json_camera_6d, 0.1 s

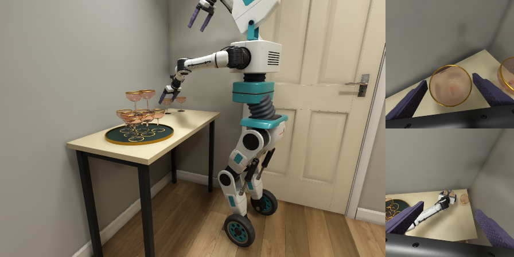R 23 -681 1394, -49 68 54, 60 -19 78, 128. L -219 -223 1698, -47 58 66, 71 -20 68, 111. Base. Camera 1114, 0 -96 -28
{"right": {"position": [0.023, -0.681, 1.394], "rotation": [-0.632, -0.707, 0.318, 0.599, -0.186, 0.778], "gripper": 0.128}, "left": {"position": [-0.219, -0.223, 1.698], "rotation": [-0.527, -0.789, 0.317, 0.708, -0.201, 0.677], "gripper": 0.111}, "base": [0.000, 0.000, 0.000]}

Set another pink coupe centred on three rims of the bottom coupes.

{"right": {"position": [0.023, -0.681, 1.394], "rotation": [-0.632, -0.707, 0.318, 0.599, -0.186, 0.778], "gripper": 0.128}, "left": {"position": [-0.219, -0.223, 1.698], "rotation": [-0.527, -0.788, 0.317, 0.708, -0.201, 0.677], "gripper": 0.088}, "base": [0.000, 0.000, 0.000]}
